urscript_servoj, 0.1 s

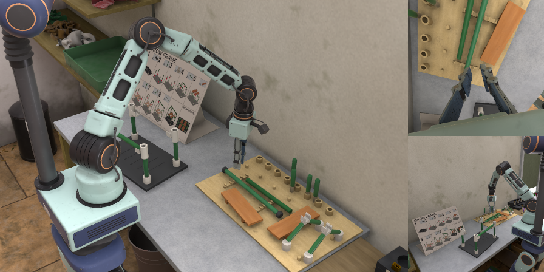R joints -23 38 -42 103 33 54 25, 508 -56 990, -3 4 -100, -85 -53 1, 24. Torso joints 425. Base. Camera -367 -1116 2012, 47 68 -56, 82 -57 -1
servoj([-0.4098, 0.6686, -0.7280, 1.7959, 0.5760, 0.9403, 0.4304])
rq_move(210)
set_torso([0.425])
set_base([0.000, 0.000, 0.0000])

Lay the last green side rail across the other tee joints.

servoj([-0.3893, 0.7223, -0.7497, 1.7563, 0.6189, 0.9375, 0.5457])
